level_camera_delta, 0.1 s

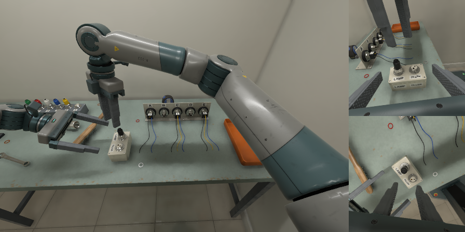R -227 341 362, -11 99 -11, 78 2 -63, 46. L -286 411 349, 88 46 10, 12 -1 -99, 128. Base. Head -5 41. Camera 1318, 0 66 75, 100 0 0

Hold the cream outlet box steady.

R500534522510524487500 L531523507501502501500 B500500500
